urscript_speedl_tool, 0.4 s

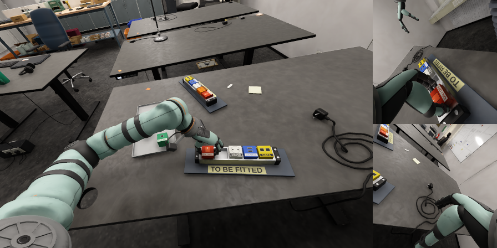R 390 322 136, 0 100 0, 42 0 91, 81, tips 13 -10 103, 18 89 104, 3 90 105. L 19 450 282, 0 100 1, -99 0 10, 35, tips 14 -11 104, 18 -59 105, 3 -59 104. Base. Camera 502, -10 73 68, 99 13 0

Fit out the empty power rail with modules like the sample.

speedl(in_tool([0.001, 0.003, 0.002, 0.00, 0.00, 0.00]), a=5) # right
rq_move(0) # right
set_thumb([0.000, 0.000, 0.000]) # right
set_index([0.000, 0.000, 0.000]) # right
set_middle([0.000, 0.000, 0.000]) # right
speedl(in_tool([0.005, 0.002, -0.032, 0.00, 0.00, 0.00]), a=5) # left
rq_move(190) # left
set_thumb([0.000, 0.000, 0.000]) # left
set_index([0.000, 0.000, 0.000]) # left
set_middle([0.000, 0.000, 0.000]) # left
set_base([0.000, 0.000, 0.000])
